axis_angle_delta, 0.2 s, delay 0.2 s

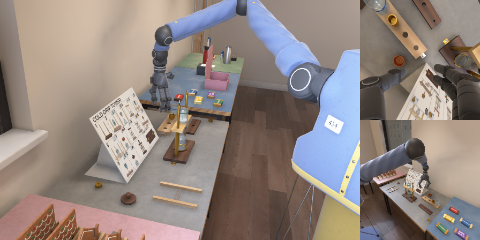R 418 -835 175, -1 1 -100, -9 100 2, 66, tips 0 -45 177, 15 43 178, -15 43 178. Base. Camera 1035 493 744, -45 -80 -40, -88 47 6

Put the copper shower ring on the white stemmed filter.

position: 0.9 -8.0 -7.4; rotation: -0.10 0.00 -0.99 6.2; gripper: 6.6; thumb: 0.0 0.0 0.0; index: 0.0 0.0 0.0; middle: 0.0 0.0 0.0
base: 0.0 0.0 0.0
